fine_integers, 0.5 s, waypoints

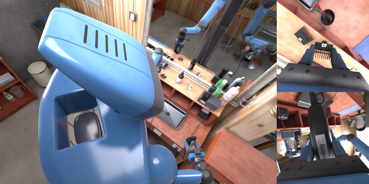R 447 -120 1111, 20 92 -33, -98 21 0, 52. L 523 575 1050, 10 -1 -99, -83 55 -9, 50. Base. Camera -32 -251 2095, 24 51 -83, 94 -33 7
44745,-12017,111093,-12640,15667,8999,5158,52294,57505,105047,-14438,26914,-929,5032,0,0,0

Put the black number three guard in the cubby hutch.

44691,-12068,111187,-12637,15654,9005,4183,51914,59246,104956,-15528,26707,-78,4440,0,-14,0
